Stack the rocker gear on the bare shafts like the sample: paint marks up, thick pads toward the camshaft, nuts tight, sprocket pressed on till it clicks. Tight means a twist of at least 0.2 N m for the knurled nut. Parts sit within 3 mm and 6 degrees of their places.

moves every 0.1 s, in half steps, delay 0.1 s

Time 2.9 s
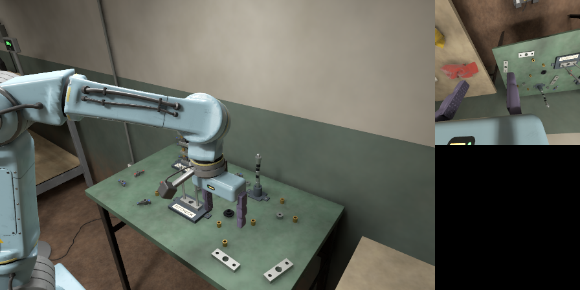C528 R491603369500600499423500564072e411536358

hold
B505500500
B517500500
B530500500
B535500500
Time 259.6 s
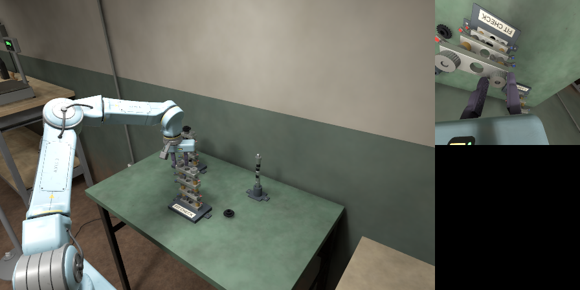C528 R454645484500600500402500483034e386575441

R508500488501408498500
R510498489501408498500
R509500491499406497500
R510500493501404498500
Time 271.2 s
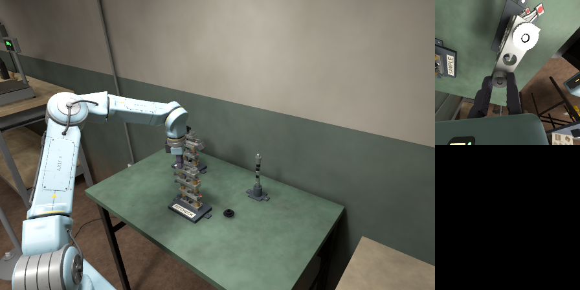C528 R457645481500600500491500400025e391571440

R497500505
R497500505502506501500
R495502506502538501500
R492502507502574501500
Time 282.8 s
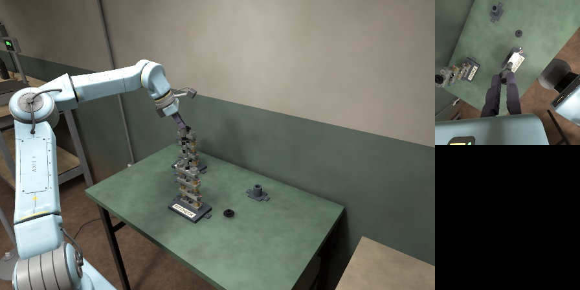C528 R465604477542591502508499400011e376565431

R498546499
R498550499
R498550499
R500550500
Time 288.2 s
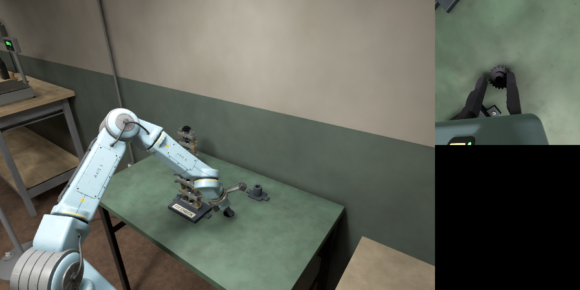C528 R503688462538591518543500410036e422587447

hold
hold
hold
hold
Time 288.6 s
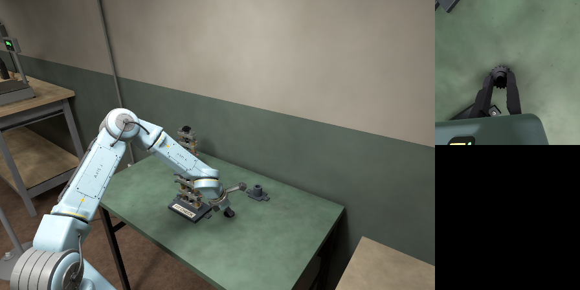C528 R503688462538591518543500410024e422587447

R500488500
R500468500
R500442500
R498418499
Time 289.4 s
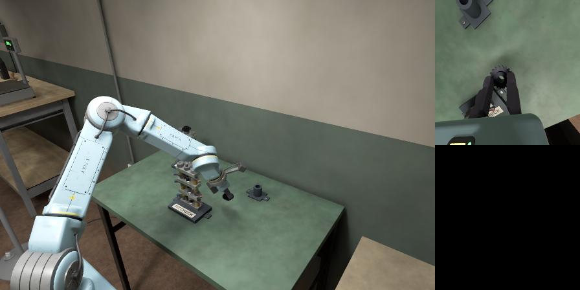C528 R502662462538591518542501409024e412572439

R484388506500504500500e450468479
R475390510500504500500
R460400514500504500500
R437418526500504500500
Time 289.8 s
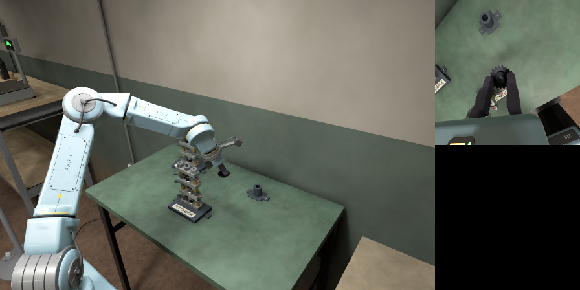C528 R498637464539591517539500408024e401565434

R419448532
R403474538500504500500
R397494540
R397500540
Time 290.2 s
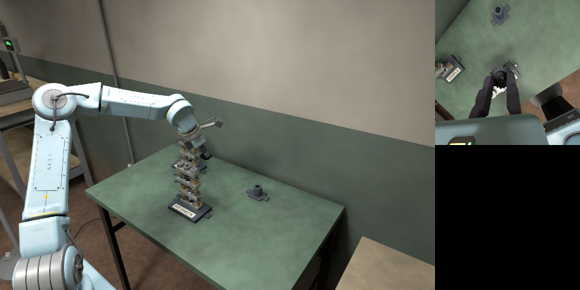C528 R479627471539590516536501407024e383563431

R408506536499502502500
R427516528
R456526519500502500500
R481530509
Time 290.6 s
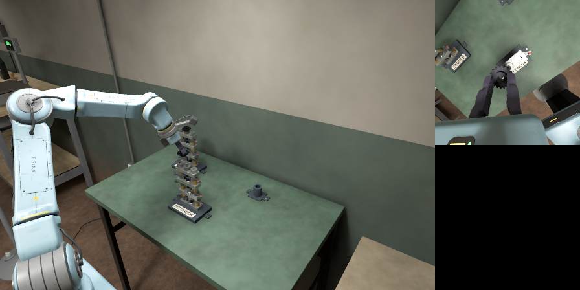C528 R461629478539591515535500406024e371566430

R496524503
R500512500
R498504499
hold
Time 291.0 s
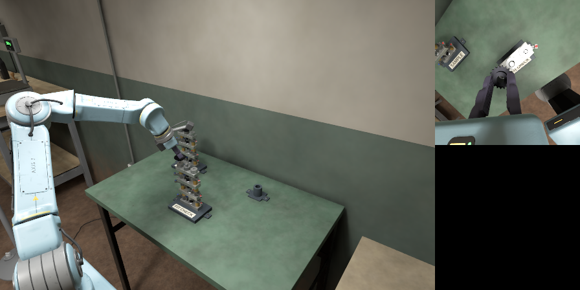C528 R460633479540591515535500406024e371567431

hold
R500500500
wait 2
R503500499
R506500496
R509500495500498500500
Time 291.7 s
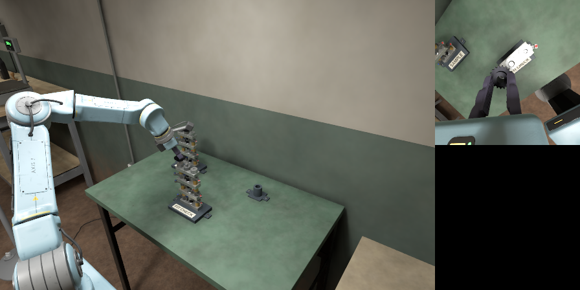C528 R460634479540591515535500406024e371567431

R511500496
R511500494
R510498493500498500500
R509498495
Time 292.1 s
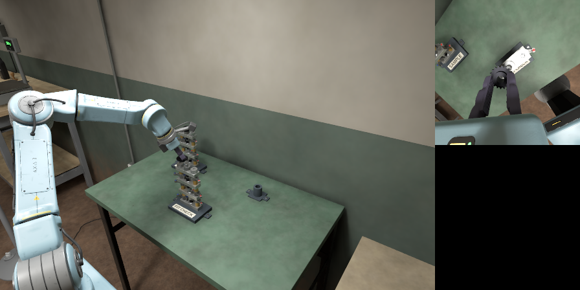C528 R462634477539591516536500407024e373566431

R511500496500498500500
R511500496
R510500493500498500500
R509502495500496500500
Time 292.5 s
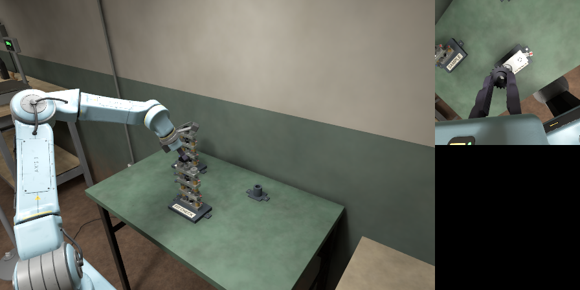C528 R465634476539591516538500407024e375566431

R508504497
R505506498500498500500
R501510498
R500510500
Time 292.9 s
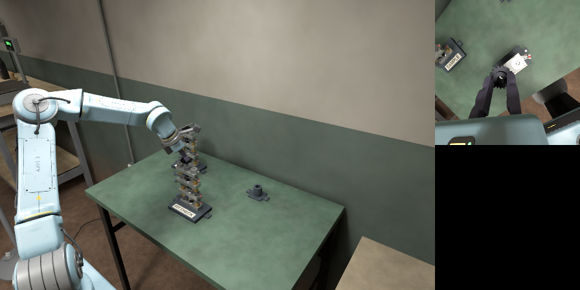C528 R466635476539591517539500408024e376565431

R500510500
R500510500
R500512500
R500512500
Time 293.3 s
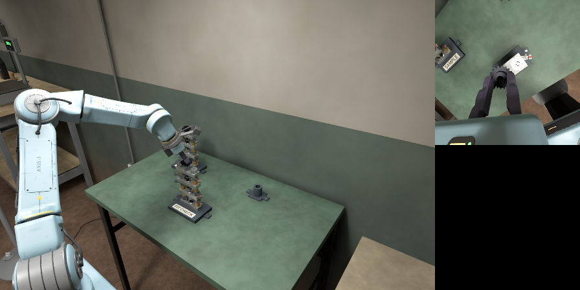C528 R466638476539591517539500408024e377566432

R500510500
R500508500
hold
hold
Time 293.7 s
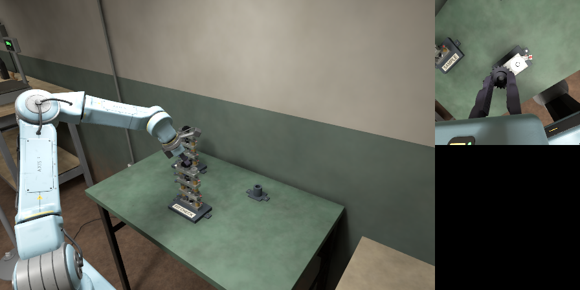C528 R466639476539591517539501408024e377566432

hold
R500508500
R500512500
R500514500
R500518500
R500520500
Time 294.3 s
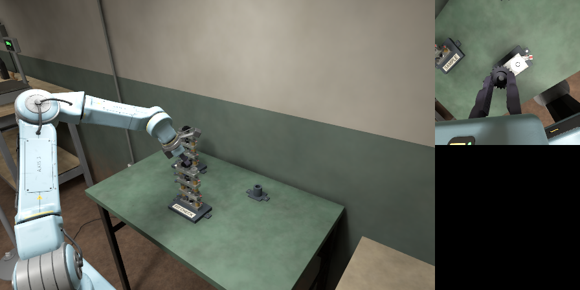C528 R466639476539590518539501408024e377566432

hold
hold
R500508500
R500502500
R500498500
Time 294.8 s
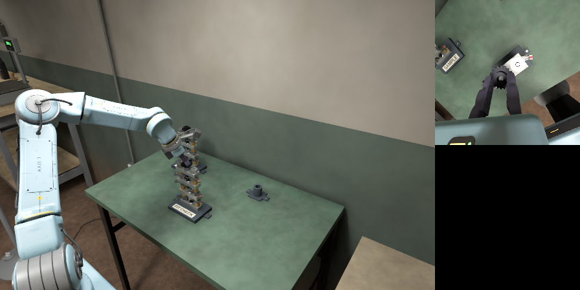C528 R466639476539590518539501408024e377567432

R500494500
hold
hold
hold
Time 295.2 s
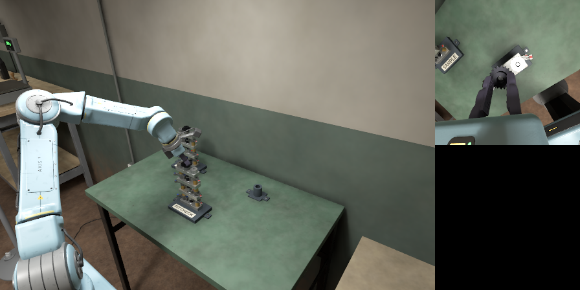C528 R466639476538591517539500408024e377567432

R501496498
hold
hold
R500496500
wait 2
R500500500
R500502500
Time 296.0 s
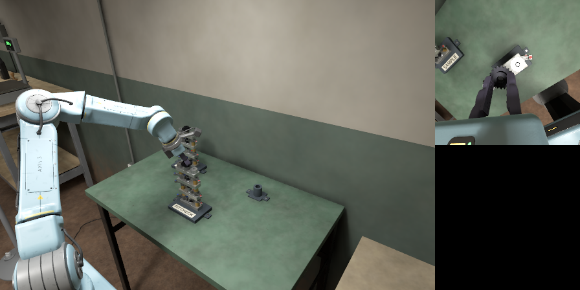C528 R466639476538591517539500408024e377566432

R500504500
hold
hold
R502502496500500500521
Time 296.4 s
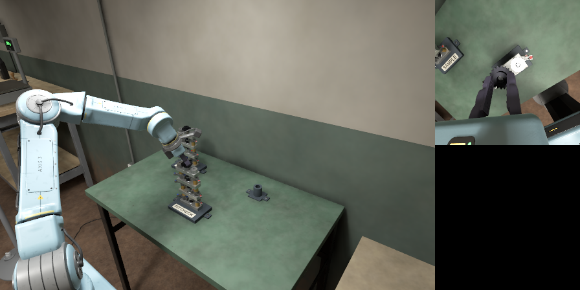C528 R466639476539591517539500408024e377567433

R503500495
R503500495
R499498497
R494486495
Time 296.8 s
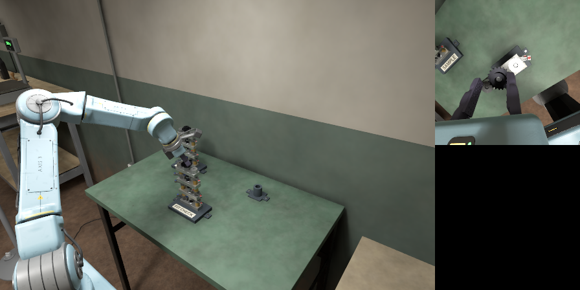C528 R466639475539591517539500408045e377566432

R488468488
R480454471
R473446454
R469444448
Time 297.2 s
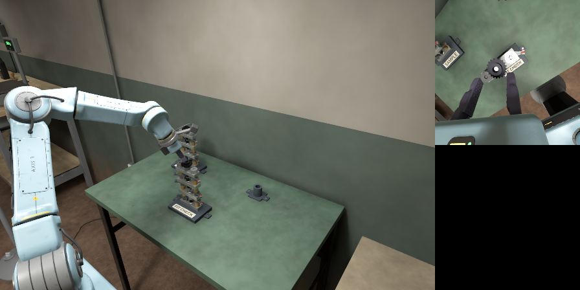C528 R462630469539591517539501408045e372561425

R471448449
R476460458
R483472470
R492486485
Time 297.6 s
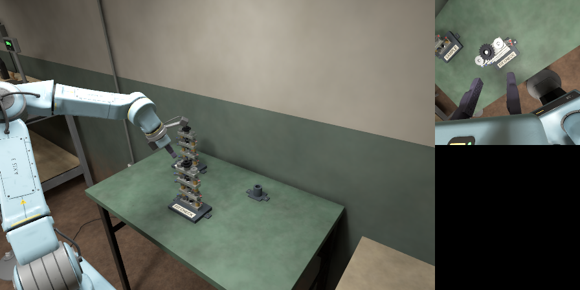C528 R457621460539591517540501408045e367555414

hold
hold
hold
hold
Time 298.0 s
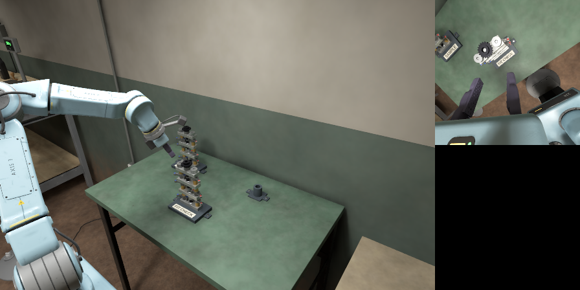C528 R456620459539591517539501408045e366555414

hold
hold
hold
hold
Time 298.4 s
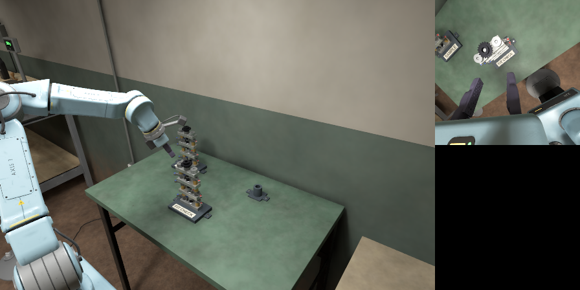C528 R456620459539591517539500408045e366555414

hold
hold
hold
hold
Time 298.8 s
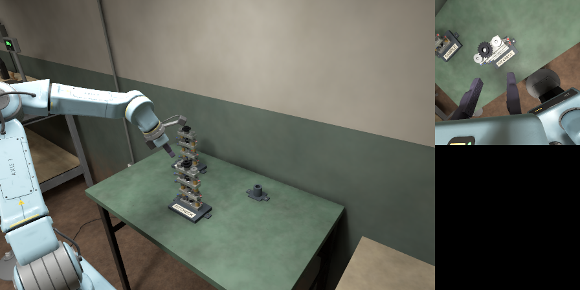C528 R456620459539591517539500408045e366555414

done
